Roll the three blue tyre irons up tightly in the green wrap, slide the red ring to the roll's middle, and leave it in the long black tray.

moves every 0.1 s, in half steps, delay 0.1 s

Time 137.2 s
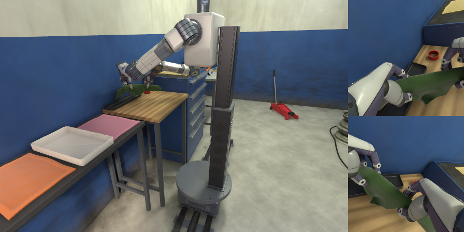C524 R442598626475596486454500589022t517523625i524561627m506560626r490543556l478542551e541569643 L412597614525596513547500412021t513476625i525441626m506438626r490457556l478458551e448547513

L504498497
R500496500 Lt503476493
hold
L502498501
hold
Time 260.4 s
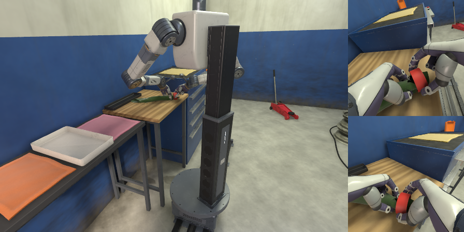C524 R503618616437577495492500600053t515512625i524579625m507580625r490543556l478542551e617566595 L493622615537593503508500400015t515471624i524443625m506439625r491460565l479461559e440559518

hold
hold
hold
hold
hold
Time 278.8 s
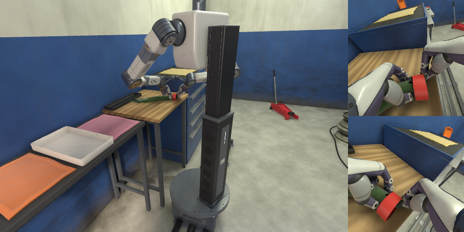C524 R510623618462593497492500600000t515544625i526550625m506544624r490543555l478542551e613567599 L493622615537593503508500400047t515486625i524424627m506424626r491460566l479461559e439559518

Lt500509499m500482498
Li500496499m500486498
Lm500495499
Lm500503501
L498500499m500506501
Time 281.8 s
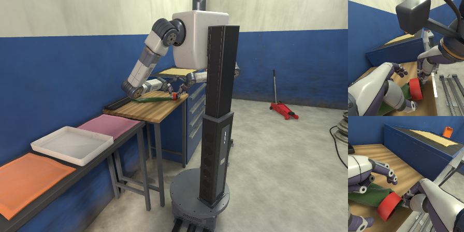C524 R510623618462593497492500600000t515545625i526550626m506544624r490543555l478542551e613567599 L496614611535588531508531405076t515499624i524408625m506407625r491460566l479461560e443568499

L511508501
L519514502
L522516501
L519516502e515510505
L516516503e514508504
L512516503e514508504
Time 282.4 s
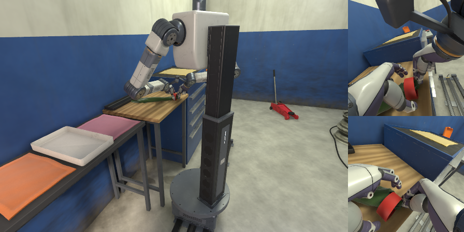C524 R510623618462593497492500600000t515545625i526550626m506544624r490543555l478542551e613567599 L501618611535588531508531405076t515499624i524408625m506407625r491460566l479461560e447571500

L506510501e508506502
Le503502499
hold
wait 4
Lt500496500i500505500m500504500
Lt500488500i500513500m500512500
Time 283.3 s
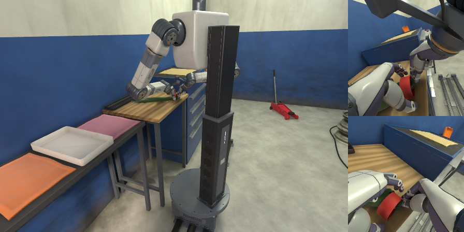C524 R510623618462593497492500600000t515545625i526550626m506544624r490543555l478542551e613567599 L502619611535588531508531405076t515499624i524408625m506407625r491460566l479461560e449571500

Lt500488500i500513500m500512500
Lt500489500i500512500m500512500
Lt500499500i500504500m500502500
Lt501485499i499506500m500507499r499500498l500500498
Lt502472496i499512498m500512497r500500497l500500497
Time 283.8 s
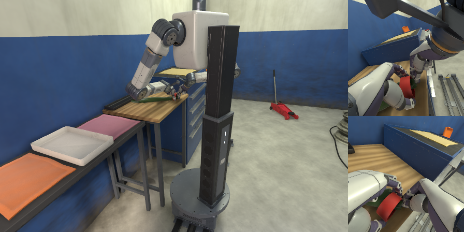C524 R510623618462593497492500600000t515545625i526550626m506544624r490543555l478542551e613567599 L502619611535588531508531405055t515491624i524421625m506419626r490460566l479461559e449571500

Lt503466493i498516497m500516496r500500497l501500497
Lt503466493i498517497m500517496r500500497l501499497
Lr500500497
Lt503466492i497519496m500515496r500500497l500500498
Lr500500497l500500498
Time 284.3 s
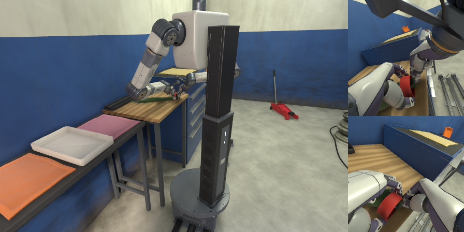C524 R510623618462593497492500600000t515545625i526550626m506544624r490543555l478542551e613567599 L502619611535588531508531405050t514487624i525421625m505423625r490460560l479460554e449571500

hold
Li498520497r500499497l500499498
hold
hold
R501500498 Lt504465492i497520496m501516496r499499499l500499499
R503498499
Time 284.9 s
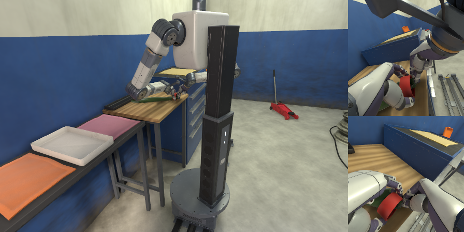C524 R510623618462593497492500600000t515545625i526550626m506544624r490543555l478542551e613567599 L502619611535588531508531405050t514487624i526421626m505422625r490459557l479459552e449571500

R504498497
Lt504464491i497521496m500517495r500499499l500500499
R503500499
R504498497
R504498497
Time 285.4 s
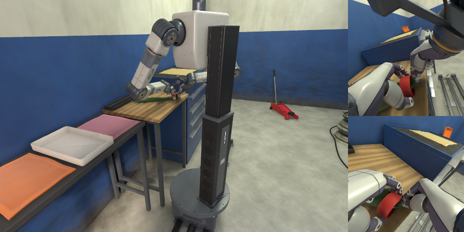C524 R511622618462593497492500600000t515545625i526550626m506544624r490543555l478542551e613567599 L502619611535588531507531405050t514487624i526422626m505423625r490458556l478459551e449571500

R504498497 L501500503
R504498495 L500500504
R508496493t502518493m499495498 L499500506
R507496490t502522491i495488495m499494496
R507496490t503525489i494486494m499492495 L499500506
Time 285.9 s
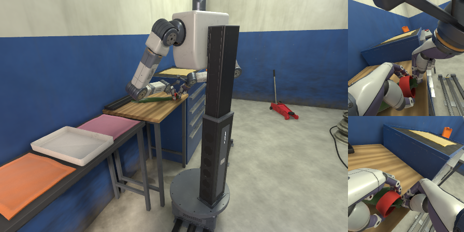C524 R512622617462593498492499600000t515545625i526551626m505544624r490543555l478542551e615566599 L502619612535588531507530405050t512488624i526423626m506424625r490458556l478459551e448571501

R505498489t503528487i493484493m500491494
R504498491t503531485i492483492m499489493 Lt506463491i496522496m500509498r500499500
Rt504534483i492482492 L499502506t507466492i496522496m500502501
Rt504532484i493483492 Lt507471494i496523496m500499501
Rt502524490i494487495m499493496 Lt506481497i496520497m501495502r500499499l500499499
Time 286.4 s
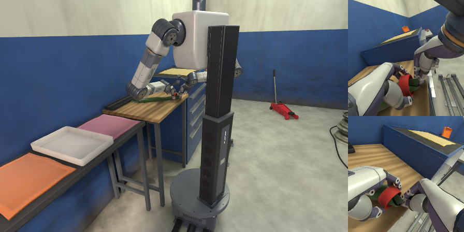C524 R513621616462593497492500600000t515545625i525550626m505544624r490543555l478542551e616566598 L502619613535588531507530405039t510483624i527418626m506439622r490457556l478459551e449571502

Rt502517494i496490496m500496498 Lt505486499i496517498m501493503
Lt505486499i497517498
Lt505483498i497518498m500497501l501500501
R500500500 Lt504480496i497519497m500500499
Lt504477496i497520497m500502499r500501501
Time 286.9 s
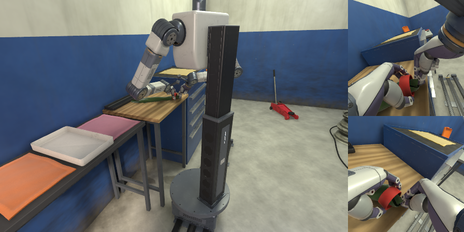C524 R513621616462593497492500600000t516545625i526551626m506544624r490543555l478542551e616566598 L502619613535588531508531405043t512484624i526418626m506435623r490456555l478458551e449571502

Lt502485498i498513499
Lt501497500i500503500m500499501r500500499
Lt501502500i500499500m500497501r500499499l500500499
Lt501504500i500497500m500495501
Lt501506500i499494500m500489501r500500501l500500501
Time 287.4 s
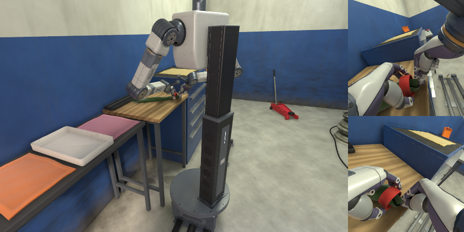C524 R513621616462593497492500600000t516545625i526551626m506544624r490543555l478542551e616566598 L502619613535588531508531405049t512488625i526415627m506432624r490456555l478458550e449571502

Lt502512500i498487499m500477501r500502504l500502504
Lt502508500i498492499m500482501r500503507l501502506
Lt502503500i499500499m500486500r500501504l500501503
Li499506500m500496500r500503504l501502503
Lm500499500r500502503l501502503
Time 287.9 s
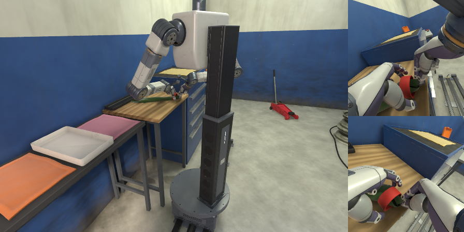C524 R513621616462593497492500600000t516545625i526551626m506544624r490543555l478542551e616566598 L502619613535588531508531405070t515496625i524411626m506410625r491460562l479461556e449571502

Lm500501500r500501503l501501504
Ll500500502
Lr500499501
Lr500499501l500500501
Lt500499500r500500501
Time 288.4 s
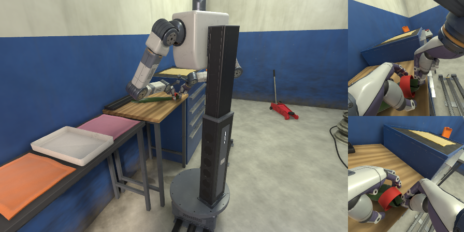C524 R513621616462593497492500600000t516545625i526551626m506544624r490543555l478542551e616566598 L502619613535588531508531405069t515495625i524412626m506411625r491460565l479461559e449571502

hold
L500500500500502500500
L502500501500512500500
L501500503500520500500
L498500504500524500500
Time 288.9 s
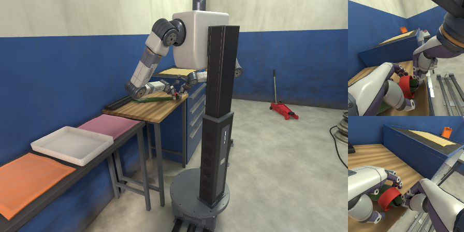C524 R513621616462593497492500600000t516545625i526551626m506544624r490543555l478542551e616566598 L502619613538588528498531405068t515495625i524412626m506411625r491460566l479461560e444568505

L498500504500524500500
L498500504500524500500
L499500502500522500500
hold
hold
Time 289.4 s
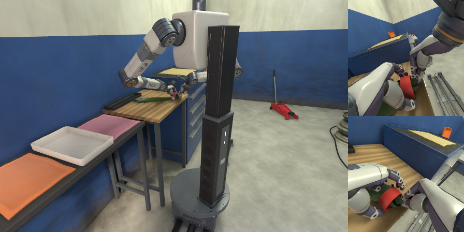C524 R513621616462593497492500600000t516545625i526551626m506544624r490543555l478542551e616566598 L502619613541588522483531407068t515495625i524412626m506411625r491460566l479461560e435555516

hold
hold
L502500501500508500500t500493500i500506500m500508501
L502500501500514500500t500489500i500510500m500512501
L501500503500516500500t500490500i500510500m500512500
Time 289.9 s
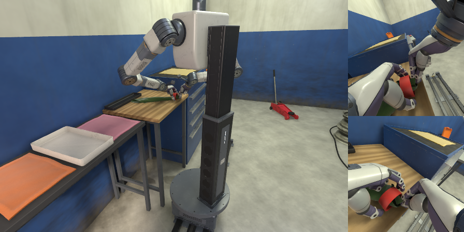C524 R513621616462593497492500600000t516545625i526551626m506544624r490543555l478542551e616566598 L502619613543588519477531408055t515489625i524419626m506419626r491460566l479461560e433551520

L503500499498516499500t500501500i500511500m500504500
L501500498t500495499i500501499m500503498
Rt501519493i495489496m499495497 Lt501481498i499506499m500508498r499499498l500499498
Rt502522491i495487495m499494496 Lt502468494i499511498m500513496r500500497l501500497
Rt502520492i495488495m499494497 Lt502468493i499514498m500515496r500500497l501500497
